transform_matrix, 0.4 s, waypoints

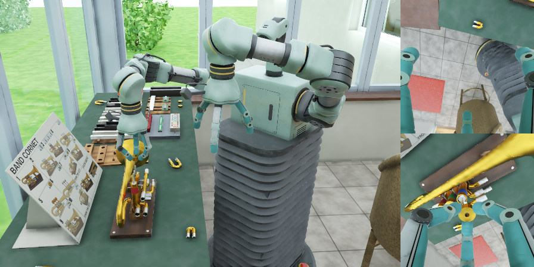R 577 -142 208, -1 0 -100, -97 23 1, 21, tips 0 -18 147, 16 8 146, -17 10 145. L 517 154 360, 0 0 -100, 0 -100 0, 142, tips 0 82 147, 71 -41 147, -71 -41 147. Base. Camera 1134 663 735, -66 -62 -43, -69 73 0
right matrix: -0.226 -0.974 -0.011 0.577 -0.974 0.226 -0.004 -0.142 0.007 0.010 -1.000 0.208; gripper: 0.021; thumb: 0.000 -0.018 0.147; index: 0.016 0.008 0.146; middle: -0.017 0.010 0.145
left matrix: 1.000 0.000 -0.002 0.517 0.000 -1.000 -0.001 0.154 -0.002 0.001 -1.000 0.360; gripper: 0.142; thumb: 0.000 0.082 0.147; index: 0.071 -0.041 0.147; middle: -0.071 -0.041 0.147
base: 0.000 0.000 0.000

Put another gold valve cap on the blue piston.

right matrix: -0.226 -0.974 -0.002 0.586 -0.974 0.226 -0.002 -0.132 0.002 0.002 -1.000 0.200; gripper: 0.006; thumb: 0.000 -0.012 0.144; index: 0.009 0.003 0.143; middle: -0.012 0.007 0.143
left matrix: 1.000 0.000 -0.002 0.516 0.000 -1.000 0.000 0.153 -0.002 0.000 -1.000 0.361
base: 0.000 0.000 0.001
